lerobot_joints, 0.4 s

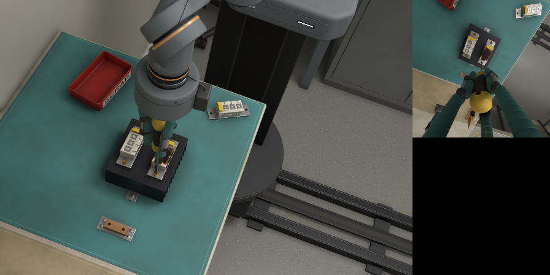R joints 18 -13 25 99 -18 66 -90, 573 -76 1040, -1 0 -100, -92 38 1, 28. Torso joints 813. Base. Camera 1113 77 1915, -55 -7 -83, -33 93 14
{"j1.pos": 17.6, "j2.pos": -13.3, "j3.pos": 25.0, "j4.pos": 98.8, "j5.pos": -18.3, "j6.pos": 66.4, "j7.pos": -89.9, "grip.pos": 22, "t1.pos": 812.8, "forward.pos": 0.0, "left.pos": 0.0, "turn_left.pos": 0.0}

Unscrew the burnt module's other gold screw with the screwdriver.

{"j1.pos": 12.7, "j2.pos": -6.1, "j3.pos": 24.2, "j4.pos": 100.0, "j5.pos": -18.3, "j6.pos": 65.8, "j7.pos": -51.9, "grip.pos": 15, "t1.pos": 812.9, "forward.pos": 0.0, "left.pos": 0.0, "turn_left.pos": 0.0}
